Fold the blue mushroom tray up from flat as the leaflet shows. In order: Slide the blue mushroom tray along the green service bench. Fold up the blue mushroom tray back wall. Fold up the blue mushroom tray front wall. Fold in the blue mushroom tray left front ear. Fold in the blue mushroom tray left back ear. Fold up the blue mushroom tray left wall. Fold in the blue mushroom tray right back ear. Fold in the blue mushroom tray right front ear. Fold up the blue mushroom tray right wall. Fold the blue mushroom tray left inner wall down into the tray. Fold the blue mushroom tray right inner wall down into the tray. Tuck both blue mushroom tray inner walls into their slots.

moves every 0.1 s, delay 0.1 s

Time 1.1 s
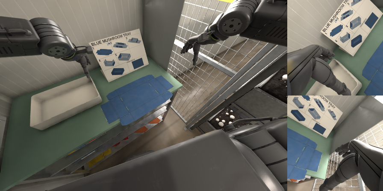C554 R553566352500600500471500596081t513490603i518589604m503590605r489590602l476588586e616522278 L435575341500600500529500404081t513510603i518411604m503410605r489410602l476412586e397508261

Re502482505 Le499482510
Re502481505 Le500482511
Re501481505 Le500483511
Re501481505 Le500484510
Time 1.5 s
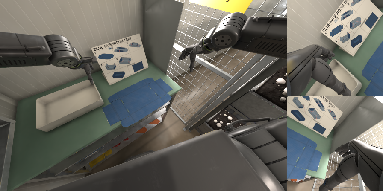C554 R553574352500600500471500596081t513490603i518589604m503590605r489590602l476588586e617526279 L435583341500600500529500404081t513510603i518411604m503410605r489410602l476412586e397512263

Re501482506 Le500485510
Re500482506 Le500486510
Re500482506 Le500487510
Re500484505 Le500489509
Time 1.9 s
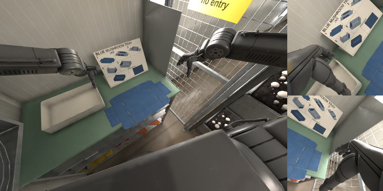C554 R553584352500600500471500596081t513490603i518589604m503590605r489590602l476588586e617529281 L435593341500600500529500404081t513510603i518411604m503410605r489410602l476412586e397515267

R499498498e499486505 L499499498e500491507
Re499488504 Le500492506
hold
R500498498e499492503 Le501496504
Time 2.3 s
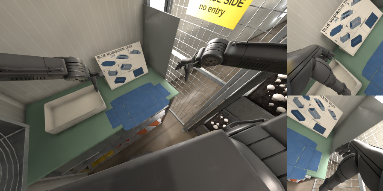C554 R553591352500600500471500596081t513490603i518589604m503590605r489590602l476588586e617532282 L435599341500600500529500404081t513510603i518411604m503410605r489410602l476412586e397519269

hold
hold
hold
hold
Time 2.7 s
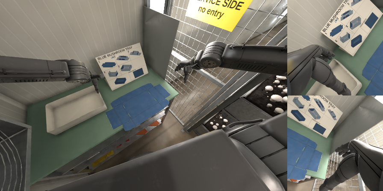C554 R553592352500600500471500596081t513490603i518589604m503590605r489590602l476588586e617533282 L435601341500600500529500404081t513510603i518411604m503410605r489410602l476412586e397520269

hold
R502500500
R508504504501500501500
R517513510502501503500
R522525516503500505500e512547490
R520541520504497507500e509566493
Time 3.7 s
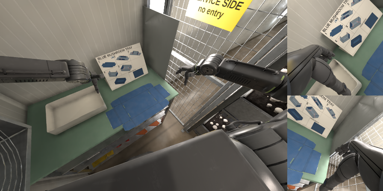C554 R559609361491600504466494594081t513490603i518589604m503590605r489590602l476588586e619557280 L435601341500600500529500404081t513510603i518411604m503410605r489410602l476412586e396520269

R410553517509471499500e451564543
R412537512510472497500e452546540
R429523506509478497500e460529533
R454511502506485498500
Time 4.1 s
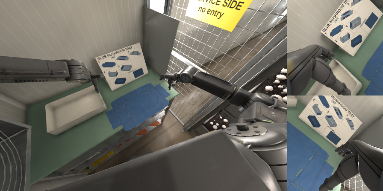C554 R533629367489599508439487578081t513490603i518589604m503590605r489590602l476588586e604581294 L435601341500600500529500404081t513510603i518411604m503410605r489410602l476412586e397520269

R477504499
hold
hold
hold
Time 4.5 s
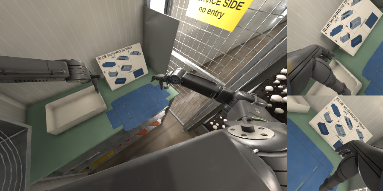C554 R525630368489599511431485571081t513490603i518589604m503590605r489590602l476588586e601583297 L435601341500600500529500404081t513510603i518411604m503410605r489410602l476412586e397520269

hold
R499499499
hold
hold
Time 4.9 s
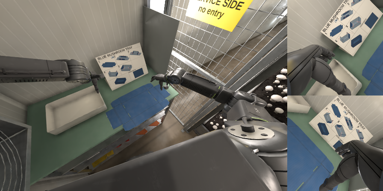C554 R524630368489599511431484571081t513490603i518589604m503590605r489590602l476588586e601583297 L435601341500600500529500404081t513510603i518411604m503410605r489410602l476412586e397520269

R499498498
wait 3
R500499498
B500494504
B499484511
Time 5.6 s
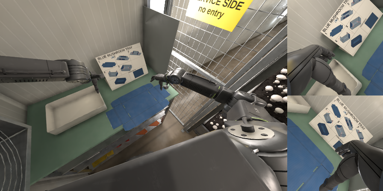C554 R524630368489599511431484571081t513490603i518589604m503590605r489590602l476588586e601583297 L435601341500600500529500404081t513510603i518411604m503410605r489410602l476412586e397520269

B498472519
B497461526
B497452531
B497445536
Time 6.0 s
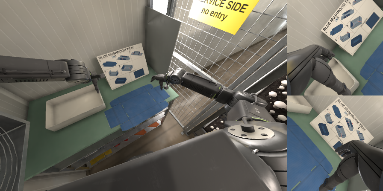C554 R525630368489599511431485571081t513490603i518589604m503590605r489590602l476588586e601583295 L436601341500600500529500404081t513510603i518411604m503410605r489410602l476412586e397520270

B497440539
B498438541
B498439541
B498443539
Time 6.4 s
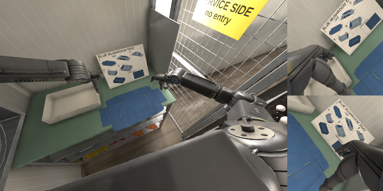C554 R524630368489599511431484571081t513490603i518589604m503590605r489590602l476588586e598583295 L435601341500600500529500404081t513510603i518411604m503410605r489410602l476412586e394520270

B497449535
B497456529
B498466522
B499477515
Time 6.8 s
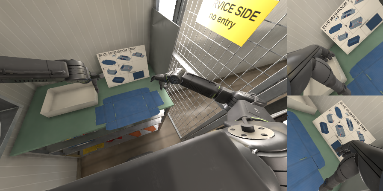C554 R523630368489599511431484571081t513490603i518589604m503590605r489590602l476588586e599583297 L434601341500600500529500404081t513510603i518411604m503410605r489410602l476412586e395520269

B499489508
hold
hold
hold
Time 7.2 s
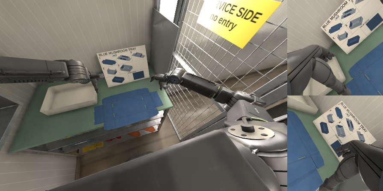C554 R523630367489599511431484571081t513490603i518589604m503590605r489590602l476588586e600583297 L434601341500600500529500404081t513510603i518411604m503410605r489410602l476412586e396520268

hold
hold
hold
hold
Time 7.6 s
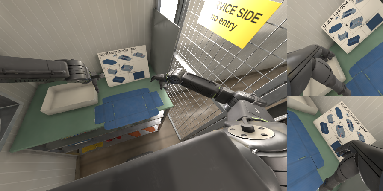C554 R524630368489599511431484571081t513490603i518589604m503590605r489590602l476588586e600583297 L435601341500600500529500404081t513510603i518411604m503410605r489410602l476412586e396520269

hold
hold
Li501489495m500487497r499488495l497494496
Li502491496m500481494r498482492l496494496
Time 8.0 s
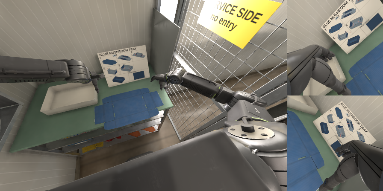C554 R524630368489599511431484571081t513490603i518589604m503590605r489590602l476588586e601583297 L435601341500600500529500404081t513510603i518409603m503408605r489407601l476411585e397520269

Li502492496m500481493r497483491l496495496
Li502492495m500482490r498485490l497495496
Li501491494m500486492l498495496
Li501489492m500489493
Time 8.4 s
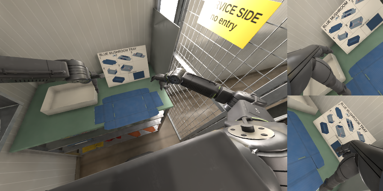C554 R524630368489599511431484571081t513490603i518589604m503590605r489590602l476588586e601583297 L435601341500600500529500404081t513511603i520398598m503385596r487388591l472405581e397520269

Li501488491m500493495l498495495
Lm501494495l498496495
Lm501495496
Lm500496496
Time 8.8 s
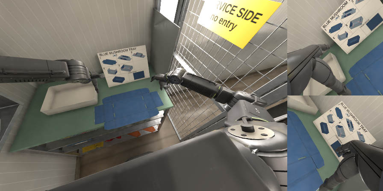C554 R524630368489599511431484571081t513490603i518589604m503590605r489590602l476588586e601583297 L435601341500600500529500404081t513511603i521385588m504375589r487385588l470400576e397520269

Lm500497497l499497497
hold
hold
Li500500499l500500499
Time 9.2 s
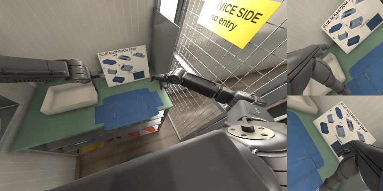C554 R524630368489599511431484571081t513490603i518589604m503590605r489590602l476588586e601583297 L435601341500600500529500404081t513511603i521385588m504371585r487385588l469398574e397520269

Ll500501501
L500499497
Li500497497
hold
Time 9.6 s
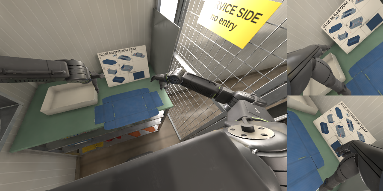C554 R524630368489599511431484571081t513490603i518589604m503590605r489590602l476588586e601583297 L435601341500600500529500404081t513511603i521387590m504371585r487385588l469399574e397520269

L499499498
Li500499498
hold
hold
R491502495499502499500t500505501i500495501m500494500r500495500l500496502 L504506495499502500500e497509502
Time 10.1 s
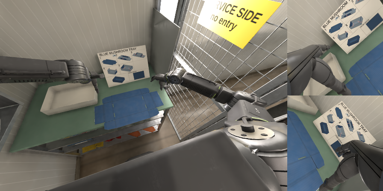C554 R524630368489599511431484571081t513490603i518589604m503590605r489590602l476588586e601583297 L435601341500600500529500404081t513511603i521387589m504371585r487385588l469399575e397520269

R481507491498505497500t500511501i500489501m500489500r500489500l500492504 L510513491497504499500i501497497e495518504
R462518484495511495500t500511501i500487501m500488500r500488500l500492504 L518526486495506498500e492530507
R447529479493515494500t500512500i500489500m500488500r500488500l500494503 L523536482493508498500e495535511
R439540477492517493500t500511500i500490500m500488500r500489500l501493502 L527547479492510498500e503535517
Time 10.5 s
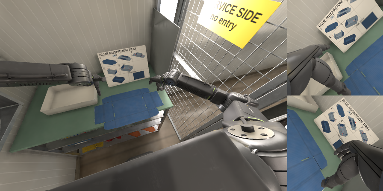C554 R518633365493599508435489576064t513500605i518577606m503578605r490578602l476580590e597586298 L438605338501600496525496403081t513511603i522386588m504371585r487385588l469399575e395524270

R440549477492517494500t500511500i500495500m500497500r500494500l501493502 L529555478492511498500e505540518
R448559479493515495500t500501500i500499500m500499500r500499500l500498501 L529560479492511498500i500499499e505546517
R459567482494512496500t500502500i500499500m500499500r500498500l500498500 L527564480492510498500e509548518
R474567488t501518497i500490499m500493499l500496500 L524567483493508499500
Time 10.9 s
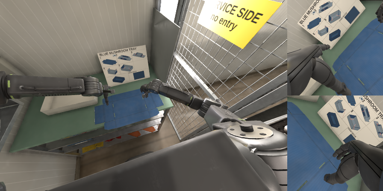C554 R499652358500600499451501587049t513509605i518570606m503571605r490571602l477574592e576602299 L448625331501599486512486402081t513511603i522385588m504371585r487385588l469399575e397540276

R488563493t500501500i500498500m500498500l500498500 L520569485494507499500
R497549497t500507499i500496499m500496499l500498500 L517572488496506499500
R501535498t499491501i500504500m500501500 L513575490497504499500e516561507
R502520499 L509574493498503500500
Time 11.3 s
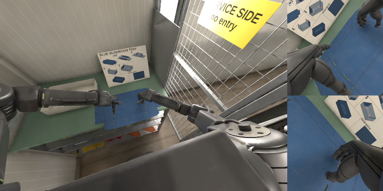C554 R496668356501600497454503588037t513517604i518565605m503567605r490569602l477571592e569607297 L454644328501598481506480402081t513511603i522385588m504371585r487385588l469399575e400551280

L504570496
R501505498m500501501 L501559498
L500547499
Ri500503501 L499534501
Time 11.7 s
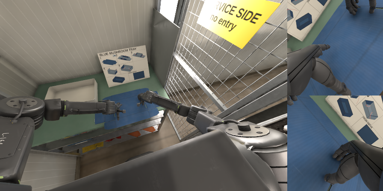C554 R496671357501600498453502589044t512510605i517566605m503568605r490569602l477570592e568609297 L455667327501598479504479402081t513511603i522385588m504371585r487385588l469399575e406571281

Rm500501501 L500523501499500499500
L499513501
R501505499499500499500i501504501 Li500498497m500501501
Li501495494m500501503r500501501
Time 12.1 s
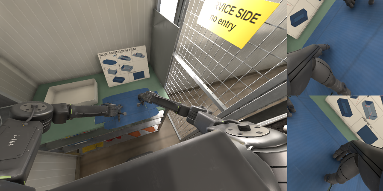C554 R495671357500600499454501589045t512510605i517567605m503569605r490569602l477570592e567609297 L455672328501598480504480402081t513511603i521385587m504370584r486384587l469399575e408575281

Ri501503500 L499505500i501494493m500503504r500502502
Ri501504500 Lm500505506r500503503
Li500495493m500505506r500504503
R502505498 L500504498i500501501m501505507r500504503
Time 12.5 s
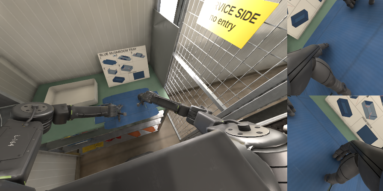C554 R495671358500600499454501589044t512510605i517567605m503568605r490569602l477570592e567609297 L455672328501598481504481402081t513511603i522380583m503371585r486384588l469399575e408576281

R508504492i501505500 L506506491i500503503r500504503e505499504
R515504484 L514507483i500503503m501506506e506503503
R524504475 L522507473i500501501m502500499e507506502
R530504468 L529506465495500500500i500497496m504495493r503505504
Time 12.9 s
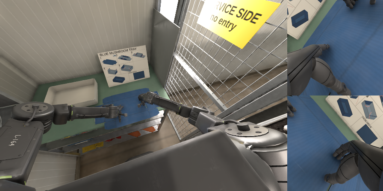C554 R499671354501600499453501589049t512510605i518572605m503572605r490569602l477570592e572609294 L458672325501598482505482402081t513511603i521384586m502370585r485384587l469399575e409576280

R530504467i500499500m500496501 L529505464i501494493m506495492r504506506
R526504472t501509499i500496500m500498500 L525504469i501495493m507495492r505508508
R517504481t502520496i499489499m500495499 L517504479495500499500i501495493m506495492r506510509
Rt502528493i499485498m500493499 Li501498497m502495492r506515512
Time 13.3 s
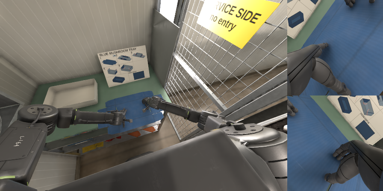C554 R506671346500600500454501589044t513514604i518570605m503570605r490569602l477570592e579609290 L465673317500598481505481402081t513511603i522379581m508366579r486380585l469399575e409579280

R504503495t501515497i499487499m500493500 Li500502503m497501502
Rt499483503i500503501m500502501 Li499504505m495506509
Li499504505m496508511
Ri501510501m500505501 Li499505505
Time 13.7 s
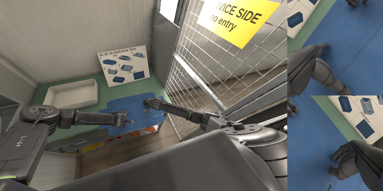C554 R507671344501600499454501589033t513518604i517562605m503566605r490569602l477570592e582608288 L467673315500598481506481402081t513511603i522381584m505368581r488382586l469399575e410580280

Ri501510501m500504501 Lm497506507
Ri501510501m500504501 Li500505505m497509510
R500498501i501510501 Li500507506m496511512
R500488505i501511501 L500505495i500509507m497511512
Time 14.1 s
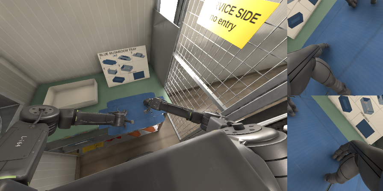C554 R507671344501600499454502589042t513511605i518565605m503568605r490569602l477570592e582608289 L466673316500598482506482402081t513511603i521383585m504369583r487382587l469399575e410580280

R492479511498502499500i500510500m500503501 Li501509507m497511512r505514510
R477472520497506498500i500501500m500499500 Li501509507m498512512r505513510
R461473528495510497500i499495500e455500530 Li501507506r505513510
R449478536493512497500i499494500 Li501505505m499507507r505513509
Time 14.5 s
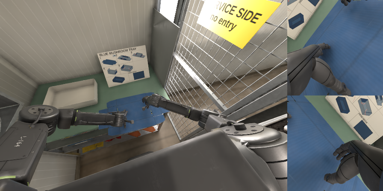C554 R504665347502600496456504590049t513511605i518574606m503570606r490569602l477570592e580607290 L466672315500598482505482402081t513511603i521387589m503372587r488385589l469399575e410580279

R445485542492512497500m500499500 Lm499504503
R445492548492511497500 Li500502502m500501500
R449498550493509497500i500499500 L499507494498501499500i500499499m500500499
R452502550495508498500 L497506494506501500500i499497498
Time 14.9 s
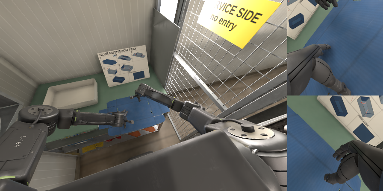C554 R486661363504599486470515594045t513511605i517569606m503569606r490569602l477570592e553605304 L467672315501599483505483402081t513511603i522386589m504371585r489386590l469399575e410580279

R462505541494506498500 L497506494514500501500i498497496e495514488
R477505526490504497500 L498506494521500501500i497497496m499500501e495520484
R492505508487501496500 L500505494523500501500i499497497r501510507e498523483
R502506493486500496500 L502505494522500500500t499497501i501498498r499505504e499525482
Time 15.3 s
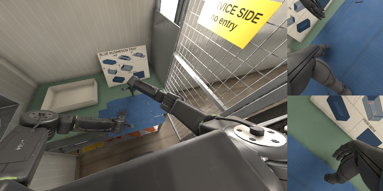C554 R477663372506597475475525593045t513511605i517568606m503569606r490569602l477570592e532596309 L466673314499600502505502400081t514513602i520384587m503371586r492390593l469399575e409585275

R506506483489500497500 L502504495517500500500i502500499m501500500e499522483
R507504476494500498500 Li501502502
R507501477 L500503499501500500500t501499500e498507493
R505499485500500500500 L499502501489500499500t502500500r501505503e497496501
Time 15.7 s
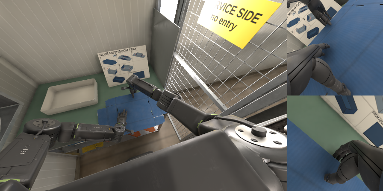C554 R478664368509594467476534591045t513511605i517568606m503569606r490569602l477570592e531596309 L467674314499599517505517401081t512511603i521384587m504371586r491389593l469399575e408590271

R503499493 L498502502479500499500
R501500498 L498503502472500498500
R501495497499500500500 L499505502472500498500
R502483491498500499500e513498505 L500508502479500498500r499508506
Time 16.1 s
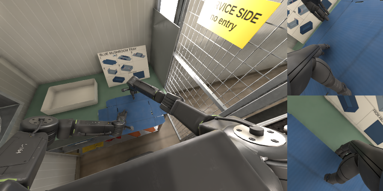C554 R479664365509594467476534591046t513511605i517570606m503569606r489570602l477571592e535599308 L466674315499600498505498400081t513511603i521385588m504371586r493387590l469399575e407587273

R505476482503500500500i500497500r500498500e533504503 L500511501486500498500i500500499r499508506
R509477469515501503500i501496499e555516492 Li501499499
R513487458526499507500m500498499r500497499 Li501500499m499501501
R516498450533494510500r500496499 Li501501501m499502502
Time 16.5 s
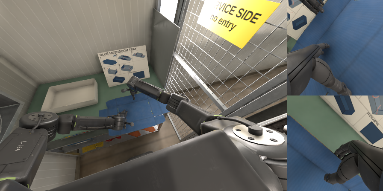C554 R481658359507597478476523594047t513511605i518570605m504570606r489571603l477570592e548602307 L466674316500599489506489401081t513512603i522384586m504370585r493385589l469399575e409585276

R517510447532489511500i500496500m500497499e567531456
R517523449526486511500i499495500m500496499r500496500e556526454
R514523461517485508500e542516465
R507509484508485504500i499494500e527502487
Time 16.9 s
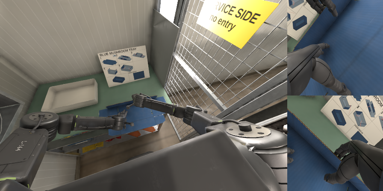C554 R485661347498600507465492593046t513511605i518570605m504569605r489567602l477570592e563609298 L466674316500599489506489401081t513512603i522384586m503371585r492385589l469399575e408585277

R502489505503484501500r500501500e518488509
R500469519500482500500m500497500r500502500
R501466519499480499500i500494500 L498504499
R502479512496478498500m500501501 L499490498495501499500e495488504
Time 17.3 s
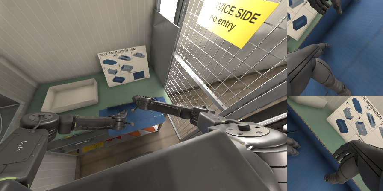C554 R486656348494599511447487584043t513511605i517567605m503566605r489568602l477570592e572606299 L466674316500599489506489401081t513512603i521384586m503371585r492385589l469399575e408585277

R503494505495481497500 L499482498497501499500e492484504
R503502501495487497500i500502500 L499482498i500501501m501500500
R502501498i500504500m500501500 Lm501499499
hold
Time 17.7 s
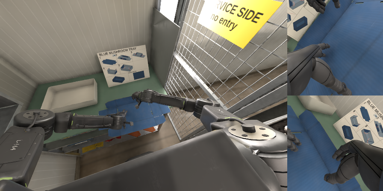C554 R487654347495600505434493575044t513511605i517566605m503568605r489568602l477570592e575600301 L466669314500599487505487401081t514512603i522385587m504371586r492394595l469399575e407581275

hold
L500499499
hold
hold
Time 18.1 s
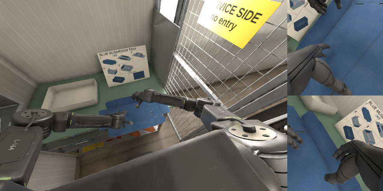C554 R487654347496600505433493574045t513511605i517568605m503568605r489568602l477570592e575600302 L466668314500599486505486401081t514512603i522385588m504371585r492394596l469399575e406580276

hold
R500500499 L500500500
hold
hold
